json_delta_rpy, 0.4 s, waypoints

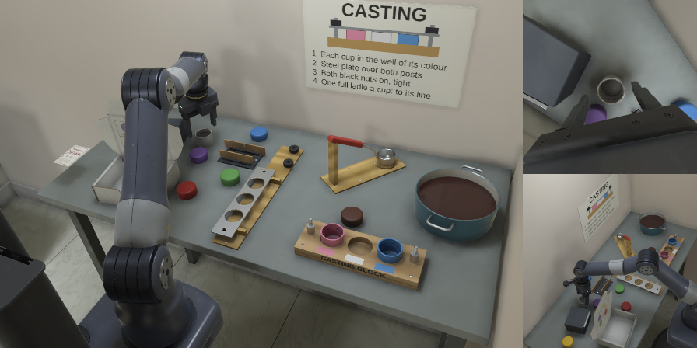R 642 220 63, 8 13 -99, 89 -45 1, 78. Base. Camera -336 -528 824, 68 39 -62, 42 -90 -10

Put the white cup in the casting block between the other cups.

{"arm": {"position": {"x": 1.0, "y": -1.1, "z": -28.9}}, "base": {"forward": -0.1, "left": 0.1, "turn_left": 0.0}}
